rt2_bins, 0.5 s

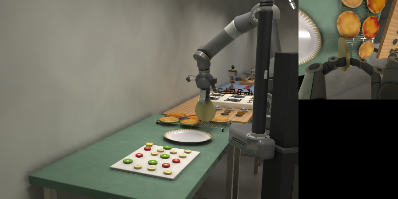R 521 101 166, 26 -22 -94, 71 -61 34, 4, tips 0 -16 157, 30 121 160, 0 12 161, -30 119 162. Base. Camera -1219 970 510, 94 -29 -17, -29 -96 1

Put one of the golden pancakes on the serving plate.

0 85 196 113 128 128 128 253 128 128 128 128 128 128 128 128 128 128 128 128 128 128 128
